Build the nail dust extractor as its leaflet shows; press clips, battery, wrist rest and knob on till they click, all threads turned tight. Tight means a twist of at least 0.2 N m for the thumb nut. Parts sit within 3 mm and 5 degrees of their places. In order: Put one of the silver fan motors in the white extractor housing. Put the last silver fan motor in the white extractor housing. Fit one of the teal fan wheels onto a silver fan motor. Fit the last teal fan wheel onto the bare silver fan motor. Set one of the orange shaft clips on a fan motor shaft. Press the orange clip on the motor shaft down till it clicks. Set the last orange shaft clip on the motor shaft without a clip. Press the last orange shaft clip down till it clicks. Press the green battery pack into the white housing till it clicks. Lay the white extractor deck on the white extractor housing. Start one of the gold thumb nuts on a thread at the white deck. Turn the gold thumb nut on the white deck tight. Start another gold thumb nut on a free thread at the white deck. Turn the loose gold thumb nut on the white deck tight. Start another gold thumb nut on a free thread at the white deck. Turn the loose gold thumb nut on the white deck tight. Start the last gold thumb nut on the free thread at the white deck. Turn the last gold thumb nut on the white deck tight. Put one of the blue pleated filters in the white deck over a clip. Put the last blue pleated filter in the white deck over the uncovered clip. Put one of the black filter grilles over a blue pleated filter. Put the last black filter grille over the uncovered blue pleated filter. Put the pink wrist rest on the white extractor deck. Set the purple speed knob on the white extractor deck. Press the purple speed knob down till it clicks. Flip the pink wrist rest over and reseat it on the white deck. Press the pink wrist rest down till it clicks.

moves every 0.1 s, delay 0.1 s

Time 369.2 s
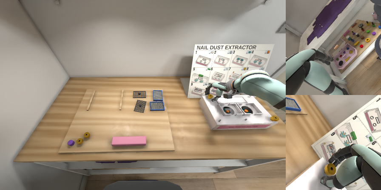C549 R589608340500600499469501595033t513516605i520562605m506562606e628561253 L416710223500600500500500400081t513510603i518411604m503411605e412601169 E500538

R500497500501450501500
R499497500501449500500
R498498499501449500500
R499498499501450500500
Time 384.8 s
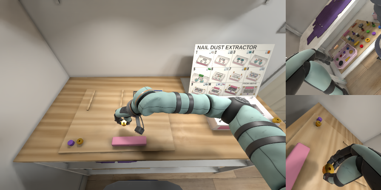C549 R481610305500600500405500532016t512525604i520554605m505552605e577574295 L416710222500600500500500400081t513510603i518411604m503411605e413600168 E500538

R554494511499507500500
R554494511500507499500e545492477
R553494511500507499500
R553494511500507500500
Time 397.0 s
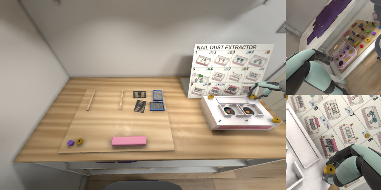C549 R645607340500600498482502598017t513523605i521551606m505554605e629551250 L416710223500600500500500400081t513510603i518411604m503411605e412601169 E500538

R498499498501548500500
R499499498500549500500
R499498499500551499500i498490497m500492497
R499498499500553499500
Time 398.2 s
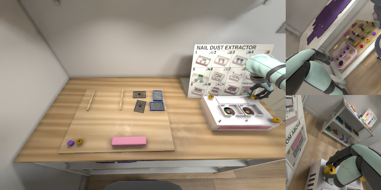C549 R646607340499600500587501451016t511523604i521550606m506554605e612554278 L416710222500600500500500400081t513510603i518411604m503411605e412601169 E500538

R497498499500517499500
hold
hold
R498498499500499500500t502511497i497492497
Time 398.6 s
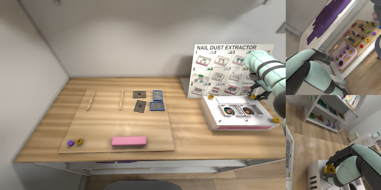C549 R646607340500600500570500429016t513524604i521551606m505554605e601555288 L416710222500600500500500400081t513510603i518411604m503411605e412601168 E500538

R498498499500498500500t501505499i499496499m500497499
R498498499500496500500t500499500i501500500m500501500
R498498499500493500500i501501500m500501500
R499499499500478500500t500498500i500501500m500502500
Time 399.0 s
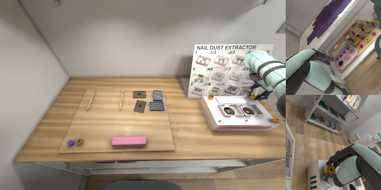C549 R645607340500600499573500431018t513523604i522552606m505555605e603555287 L416710222500600500500500400081t513510603i518411604m503411605e412601169 E500538

R499499499500463500500t500498500i499501500m500502500
R499498498501454501500t500496500i499503500m500503500
R499497498501449501500t500492500i500511499m500506500
R498497499500447501500t500495500i499510498m500505500e527485460
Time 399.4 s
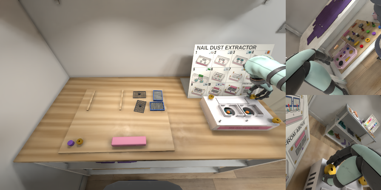C549 R645608340500600499596500473023t513520604i521555607m505557605e617553272 L416710222500600500500500400081t513510603i518411604m503411605e412601169 E500538

R498497500500447501500t500498500i499506499
R499498499501448501500i499501500
R500498499501447501500i499499500
R500498499500447501500
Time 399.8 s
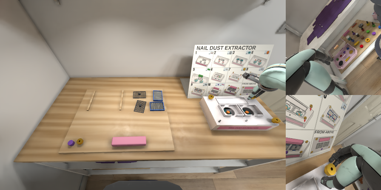C548 R645608340500600499586500550034t513516604i521564605m505562605e627547255 L416711223500600500500500400081t513510603i518411604m503411605e412601169 E500538

R500498500500449501500
R501498500501451501500
R502497500501452501500
R501496501501452501500
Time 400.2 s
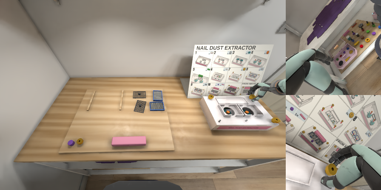C548 R645608340500600498526502597033t513516604i520562605m505562605e630545248 L416711223500600500500500400081t513510603i518411604m503411605e412601169 E500538

R500497501502450501500
R500498500502457501500
R499498499501477500500
R498498499
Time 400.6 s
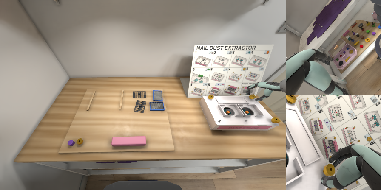C548 R645607340500600500457500590033t513516604i520562605m505562605e627556255 L416711223500600500500500400081t513510603i518411604m503411605e412601169 E500538

hold
hold
hold
Rt500502500i500499500m500497500
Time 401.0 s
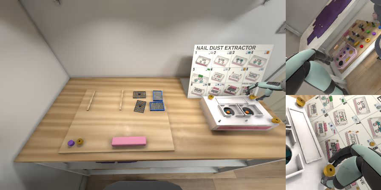C548 R645607340500600500452500588033t513516604i520562605m505562605e627556257 L416711223500600500500500400081t513510603i518411604m503411605e412601169 E500538

Rt500505500i500496500m500495500
Rm500495500
Rt500504500i500496500m500494500
Rt500504500i500496500m500495500
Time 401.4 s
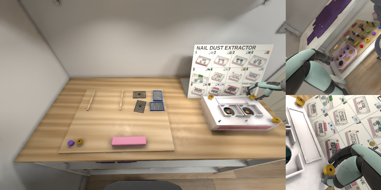C548 R645607340500600500452500588026t513520604i520560605m505558605e626556257 L416711223500600500500500400081t513510603i518411604m503411605e412601169 E500538

Rt500504500i500496500m500494500
Rt500499500i500496500m500494500
Ri500496500m500500499
Ri500496500m500500499
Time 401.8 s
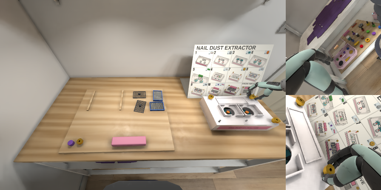C548 R645607340500600500452500588020t513521605i520555605m506553606e626556257 L416711223500600500500500400081t513510603i518411604m503411605e412601169 E500538

Rt500502500i500501500m500497499
Rt500507499i500498499m500494499
Rt501511498i499496499m500492498
R499498498500502500500
R499498499500521500500t501510498i499495499
R500498498499542500500t501511497i499495498m499492497
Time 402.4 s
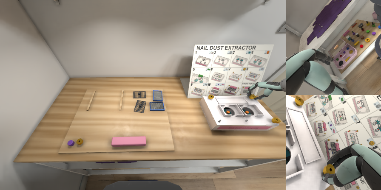C549 R645607340500600499458501591018t513522605i520553605m506552606e627556256 L416711223500600500500500400081t513510603i518411604m503411605e412601169 E500538

R499498497500549500500t501513496i499495498
R498499498501548500500t501513496i499494498m499491496
R497499498500548500500
R497499499500548500500t502512497
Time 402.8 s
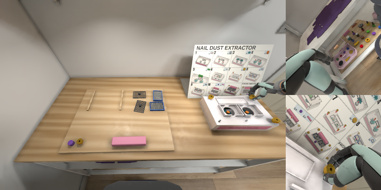C548 R645608340499600499527501596017t512524604i520554605m505553606e630546248 L416711223500600500500500400081t513510603i518411604m503411605e412601169 E500538

R498498499501550499500t503511497i499493498
R498498499500553499500e491505526
R498498500500555499500
R498498500500555499500
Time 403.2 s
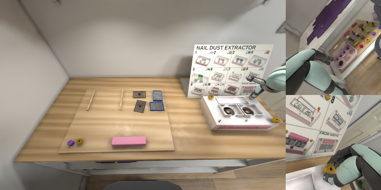C549 R645607340499600499587501550017t512524604i520554605m505553606e628545254 L416710223500600500500500400081t513510603i518411604m503411605e412601169 E500538

R498498500499555499500
R498498500499555499500
R498498500499549499500
R498498500499538499500
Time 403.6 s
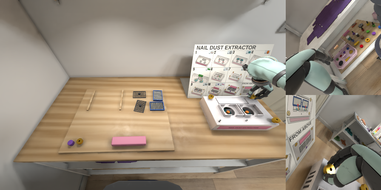C549 R645607340499600500596501471017t512523604i519553605m505552606e619551271 L416710223500600500500500400081t513510603i518411604m503411605e412601169 E500538

R499498500499531499500
R499498501500529499500
R498498500500522499500
R498498499500510499500
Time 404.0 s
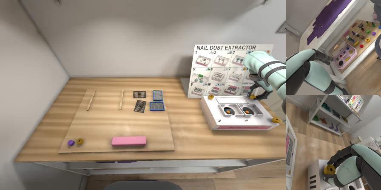C549 R646607340499600500572500431017t511523604i519553605m505552606e604555286 L416710223500600500500500400081t513510603i518411604m503411605e412601169 E500538

hold
hold
R500498498
hold
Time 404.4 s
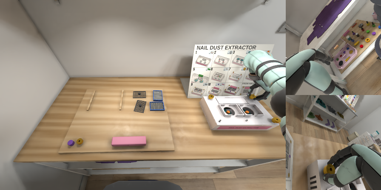C549 R645607340500600500569500428017t512523604i519553605m505552606e599555289 L416710223500600500500500400081t513510603i518411604m503411605e412601169 E500538

R499498499
hold
hold
R500498499
Rt504513497
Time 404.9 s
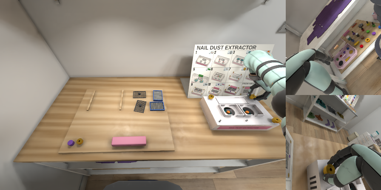C549 R646607340500600500569500428017t512523604i519553605m505552606e600555289 L416710223500600500500500400081t513510603i518411604m503411605e412601169 E500538

hold
Rt504512497i500495499
R499498499t501506498i500498499m500496498
R499498499500499500500t499500500i499500500m500501500
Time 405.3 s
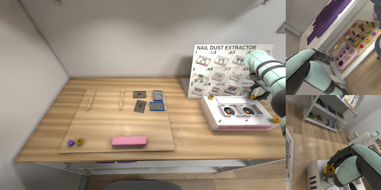C549 R646607340500600500569500428017t512523604i520553605m505552606e600555289 L416710223500600500500500400081t513510603i518411604m503411605e412601169 E500538

R499498500500497500500t499499500i499501500
R499498500500496500500t500498500i500502500m500501500
R499498499500487500500t500498500i500502500m500502500
R499498499500473500500t500496500i500503500m500503500
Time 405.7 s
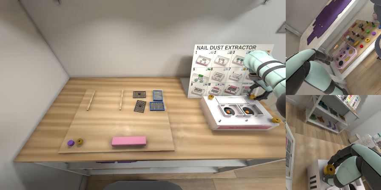C549 R645607340500600499574499432021t512521604i519556605m505554606e602555287 L416710222500600500500500400081t513510603i518411604m503411605e412601169 E500538

R500498498500464501500t501495500i500506500m500509499
R500498498500457501500t501496500m500509499
R499498499501451501500t501498500m500506499
R499498499501448501500m500501500
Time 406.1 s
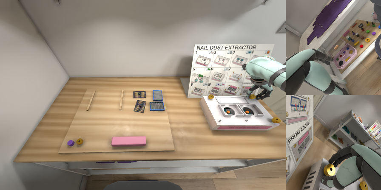C549 R645607340500600499599500484033t512517604i519562605m505563605e617552272 L416710222500600500500500400081t513510603i518411604m503411605e412601169 E500538

R500498498500448501500
R500498499500448501500
R500498499501448501500
R500498499501449501500i501500500e509488474
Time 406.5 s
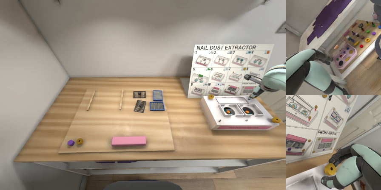C549 R645608340500600499581501559034t513516604i519562605m505563605e627548255 L416710223500600500500500400081t513510603i518411604m503411605e412601169 E500538

R500497499501450501500
R501497499501452501500
R502497500501453500500
R502497500501452500500
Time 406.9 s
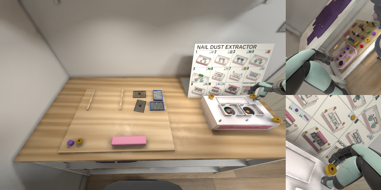C549 R645607339500600498519502598033t513516604i520562605m505563605e630544247 L416710222500600500500500400081t513510603i518411604m503411605e412600168 E500538

R501497500501450501500
R499498500502461501500
R498499500501482501500
R498498499500496500500
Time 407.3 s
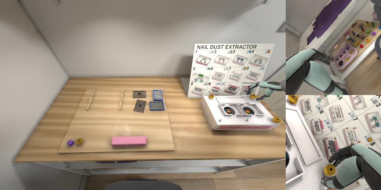C549 R645607340499600500459500591033t513516604i520562605m505563605e628554253 L416710222500600500500500400081t513510603i518411604m503411605e412600168 E500538

hold
Rm500499500
Rt500504500i500495500m500495500
hold
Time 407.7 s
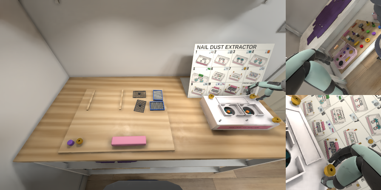C549 R645607340499600500458500591033t513517604i520562605m505562605e628555254 L416710222500600500500500400081t513510603i518411604m503411605e412600169 E500538

Rt500504500i500495500m500495500
Rt500504500i500495500m500495500
Ri500495500m500495500
Rt500503500i500495500m500495500
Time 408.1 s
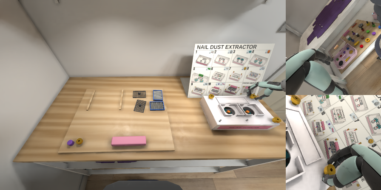C549 R645607340499600500458500591022t513521604i520556605m505556605e628555254 L416710222500600500500500400081t513510603i518411604m503411605e412600168 E500538

Rt500504500i500495500m500499500
Rt500501500i499499500m500498499
Rt500506499i499498499m500496498
Rt501510497i499496498m500494497
R500498499500514499500t501509497m500495498
R500498499499536499500t501509498i499495499m500494498
